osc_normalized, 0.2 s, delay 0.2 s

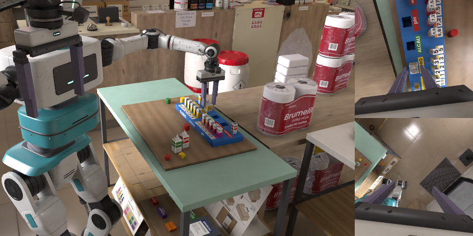R 410 -332 457, 0 0 -100, 0 -100 0, 128. L 380 615 80, 0 -1 -100, -62 -79 0, 44. Base. Camera 986 -836 788, -42 79 -45, 87 49 3

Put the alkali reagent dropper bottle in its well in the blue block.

[0.000, 0.000, 0.000, 0.000, 0.000, 0.000, -1.00, 0.023, -0.232, 0.134, -0.009, 0.003, 0.283, 0.31, 0.000, 0.000, 0.000]
